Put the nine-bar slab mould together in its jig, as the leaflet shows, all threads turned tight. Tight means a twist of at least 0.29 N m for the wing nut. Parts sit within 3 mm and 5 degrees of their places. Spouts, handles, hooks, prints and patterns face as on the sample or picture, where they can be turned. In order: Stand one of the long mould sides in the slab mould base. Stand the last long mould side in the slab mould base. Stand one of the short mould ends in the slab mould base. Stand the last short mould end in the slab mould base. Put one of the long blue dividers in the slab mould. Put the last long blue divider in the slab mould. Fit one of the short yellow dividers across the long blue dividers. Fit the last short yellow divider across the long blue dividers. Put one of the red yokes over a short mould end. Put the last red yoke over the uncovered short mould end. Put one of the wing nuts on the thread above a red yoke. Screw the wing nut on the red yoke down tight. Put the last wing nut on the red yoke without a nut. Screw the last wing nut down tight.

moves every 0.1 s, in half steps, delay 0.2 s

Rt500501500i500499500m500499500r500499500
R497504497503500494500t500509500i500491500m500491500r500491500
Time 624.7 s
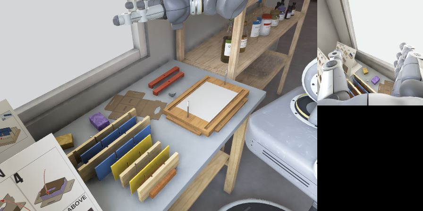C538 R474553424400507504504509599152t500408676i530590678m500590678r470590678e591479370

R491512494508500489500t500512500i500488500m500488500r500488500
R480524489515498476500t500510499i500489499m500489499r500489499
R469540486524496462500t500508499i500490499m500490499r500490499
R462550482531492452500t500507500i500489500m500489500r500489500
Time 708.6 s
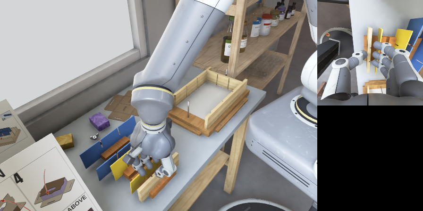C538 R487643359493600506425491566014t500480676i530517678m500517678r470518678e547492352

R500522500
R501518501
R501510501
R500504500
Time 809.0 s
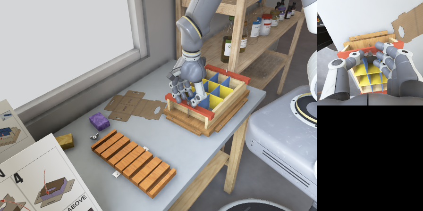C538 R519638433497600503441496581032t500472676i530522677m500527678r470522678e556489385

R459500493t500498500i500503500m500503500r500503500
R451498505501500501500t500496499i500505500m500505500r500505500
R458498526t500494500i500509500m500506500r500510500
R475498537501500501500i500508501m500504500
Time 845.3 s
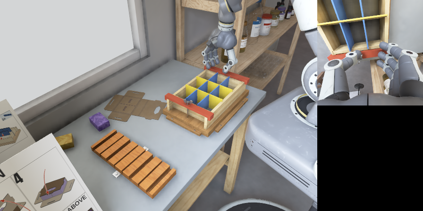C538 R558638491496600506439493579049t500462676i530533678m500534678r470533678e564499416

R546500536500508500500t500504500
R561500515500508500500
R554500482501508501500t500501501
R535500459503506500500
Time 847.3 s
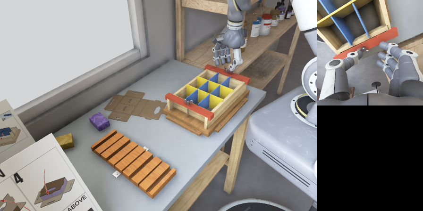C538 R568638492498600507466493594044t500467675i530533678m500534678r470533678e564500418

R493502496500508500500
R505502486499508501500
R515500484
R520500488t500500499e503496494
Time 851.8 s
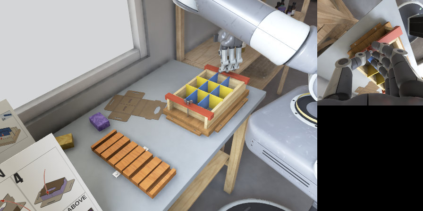C538 R566638488501600494509494401005t500490673i530512678m500518680r470513678e518537411

hold
hold
R504506499500504500500
hold
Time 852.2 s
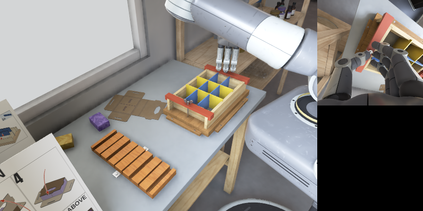C538 R566638488498600493470493405007t500489673i530513678m500519680r470513678e516543412

hold
R506508497499526501500
R506506497499550501500
R506506497499558501500
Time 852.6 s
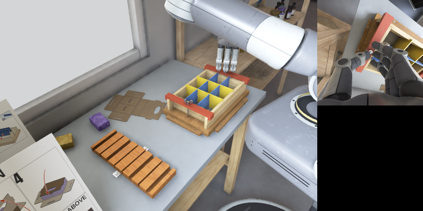C538 R566638488498600494470494405007t500489673i530513678m500519680r470513678e516543412

R504508499499556501500t500497502m500494498r500499500
R504508499499538501500t500498502i500499500
hold
hold
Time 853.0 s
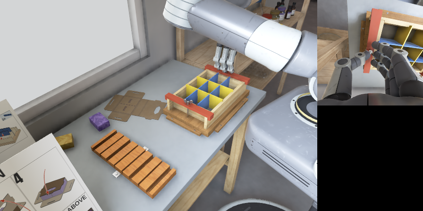C538 R567637488496600495438494422008t500488673i530513678m500519680r470513678e514548412

R501508496499498501500t500497502i500501500r500501500
R500506494499488501500t500489503i500509501m500501499r500508501
R501500496499480501500t500475503i500521501m500513499r500521501
R503490497500476500500t500469502i500523500m500520499r500523500
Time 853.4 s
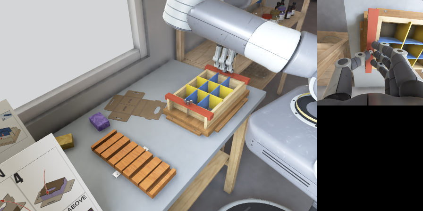C538 R567637488496600495436494423008t500489674i530512678m500519680r470512678e514548412

R504476499500474500500t500470501i500525499m500521499r500521500
R501466499500476500500m500516499r500516499
R500468500500486500500t500491500
R500470500
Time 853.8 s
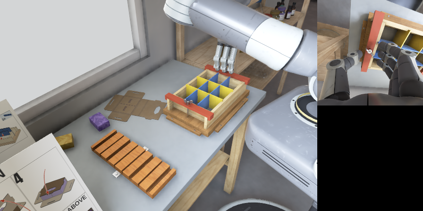C538 R567635487497600494451493413052t500462676i530536678m500536679r470535678e515544411

R500456500507500501500
R500442497517502505500r500501500e494472460
R501436493530504510500
R503440494538504509500
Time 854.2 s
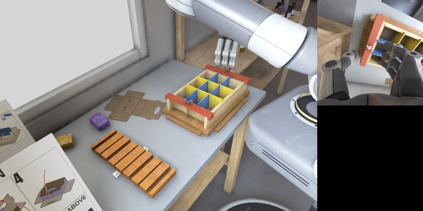C538 R567627488497600497457495410069t500453676i530545678m500545678r470545678e517538408

R501444496544502509500
R501446496544500509500
R500450494540498508500
R501458496534498505500
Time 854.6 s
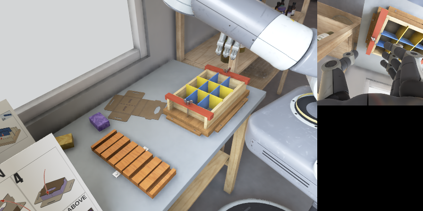C538 R567613487490596524455517413069t500453676i530545678m500545678r470545678e513532394

R500472497524498504500
R500484500514498503500
R501492501
R500498500503500500500
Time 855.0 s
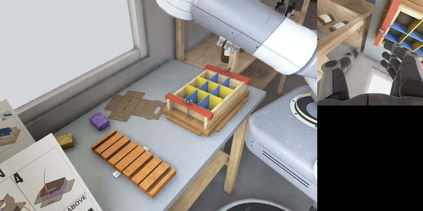C538 R567603486484587548454536419069t500453676i530545678m500545678r470545678e511530382

hold
hold
hold
hold
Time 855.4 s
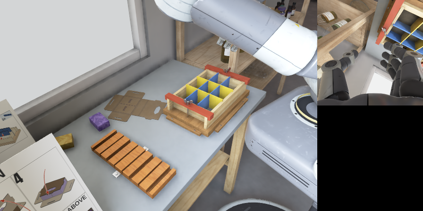C538 R567602487484585551455539420069t500453676i530545678m500545678r470545678e511530381

hold
hold
hold
hold
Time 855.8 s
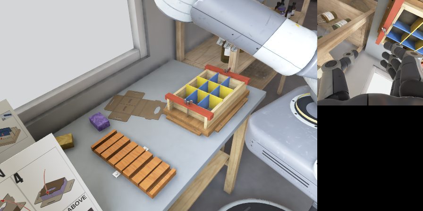C538 R567602487484585551455539420069t500453676i530545678m500545678r470545678e511530381

hold
hold
hold
hold
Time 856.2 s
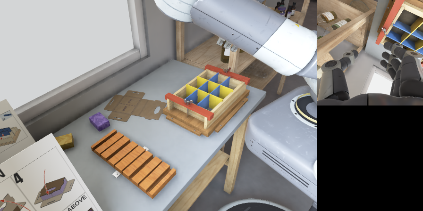C538 R567602487484585551455539420069t500453676i530545678m500545678r470545678e511530381

done
